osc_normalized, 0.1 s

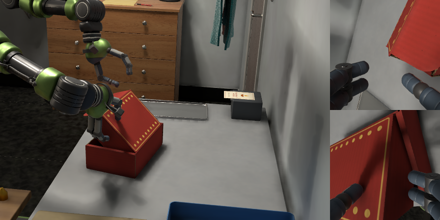R 468 -192 925, 13 52 -84, -41 -75 -53, 55, tips 0 -36 146, 12 36 147, -12 36 147. L 449 42 992, 73 -18 -66, -68 -21 -70, 40, tips 0 29 146, 12 -28 147, -12 -27 147. Camera 769 -1384 1486, -11 92 -38, 99 14 3

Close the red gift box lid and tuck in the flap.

[0.002, 0.001, -0.001, 0.000, 0.000, 0.000, 0.15, 0.000, 0.000, 0.000, 0.000, 0.000, 0.000, 0.000, 0.000, 0.000, -0.008, -0.110, 0.000, 0.079, 0.026, -0.065, 0.36, 0.000, 0.000, 0.000, 0.000, 0.000, 0.000, 0.000, 0.000, 0.000]
